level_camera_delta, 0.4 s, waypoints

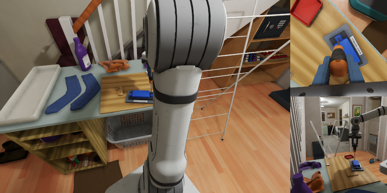R 32 375 557, 1 100 -1, -48 0 -88, 27. Camera 567, 0 70 71, 100 0 0

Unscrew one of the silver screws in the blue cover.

R501504498499412500490
